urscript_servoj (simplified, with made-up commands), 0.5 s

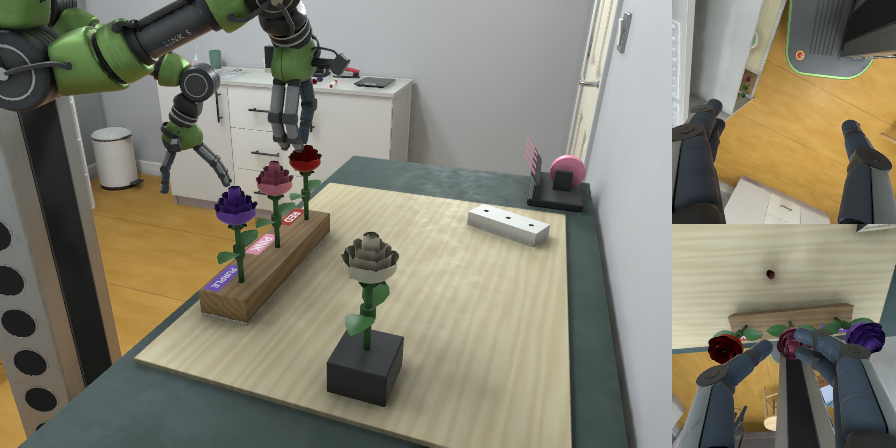R joints -2 -9 123 37 -96 122, 412 -144 1083, 0 0 -100, -34 -94 0, 24, tips 0 -21 146, 12 20 147, -12 20 147. L joints -1 -39 108 0 -100 1, 141 221 868, 15 0 -99, -99 0 -15, 126, tips 0 75 145, 12 -74 147, -12 -74 147. Torso joints 831. Base. Camera 481 -948 1308, -1 91 -42, 100 1 0
right: servoj([-0.0342, -0.1493, 2.1547, 0.6414, -1.6754, 2.1324])
right: rq_move(207)
right: set_thumb([0.000, -0.021, 0.146])
right: set_index([0.012, 0.020, 0.147])
right: set_middle([-0.012, 0.020, 0.147])
left: servoj([-0.0116, -0.6874, 1.8872, 0.0036, -1.7450, 0.0131])
left: rq_move(0)
left: set_thumb([0.000, 0.075, 0.145])
left: set_index([0.012, -0.074, 0.147])
left: set_middle([-0.012, -0.074, 0.147])
set_torso([0.831])
set_base([0.000, 0.000, 0.0000])

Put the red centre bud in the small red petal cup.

right: servoj([-0.0169, 0.0086, 1.6741, 0.6619, -1.4572, 1.8829])
right: rq_move(205)
set_base([0.000, 0.000, -0.0001])
